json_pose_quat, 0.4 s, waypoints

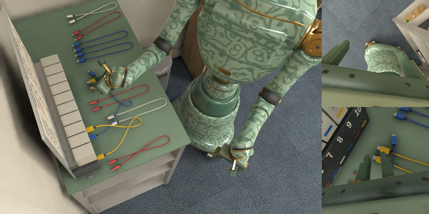R 453 -462 914, 3 -71 -70, -100 -4 -1, 22. L 431 198 789, 0 0 -100, 0 -100 0, 110. Base. Camera 934 41 2041, -42 -16 -89, -50 87 8
{"right": {"position": [0.453, -0.462, 0.914], "rotation": [0.263, 0.664, -0.642, 0.280], "gripper": 0.022}, "left": {"position": [0.431, 0.198, 0.789], "rotation": [0.000, -1.000, 0.000, 0.001], "gripper": 0.110}, "base": [0.000, 0.000, 0.000]}

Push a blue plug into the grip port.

{"right": {"position": [0.405, -0.499, 0.887], "rotation": [0.293, 0.586, -0.715, 0.245]}}
